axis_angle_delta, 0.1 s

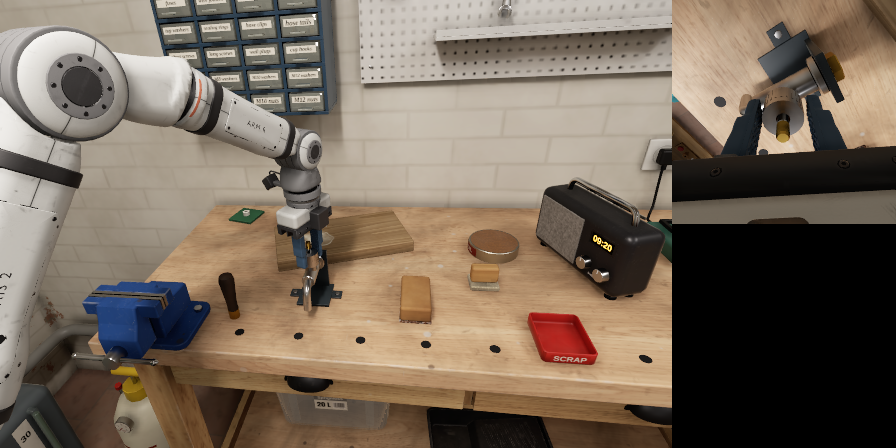R 504 -360 114, 0 0 -100, 78 -63 0, 40. Camera -171 -385 550, 88 -4 -48, -8 -99 -6

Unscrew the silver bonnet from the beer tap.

position: 0.0 0.0 0.0; rotation: 0.00 0.00 -1.00 30.5
